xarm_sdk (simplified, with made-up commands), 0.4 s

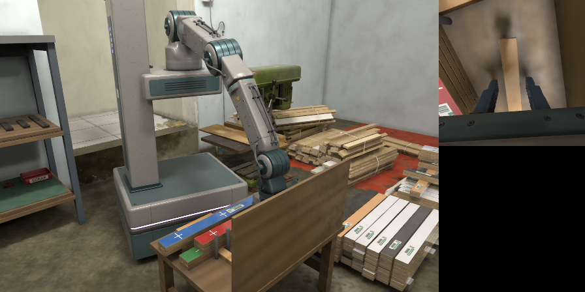R 85 -610 288, 0 0 -100, 9 -100 0, 43. Base. Camera -356 -1255 831, 39 86 -33, 91 -42 -1
arm.set_servo_cartesian([85.1, -610.2, 288.3, 180.0, 0.3, 5.4])
arm.set_gripper_position(331)
base.move(0.0, 0.0, 0.0)

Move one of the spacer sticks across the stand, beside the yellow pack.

arm.set_servo_cartesian([84.8, -610.2, 276.6, 179.7, 0.3, 5.4])
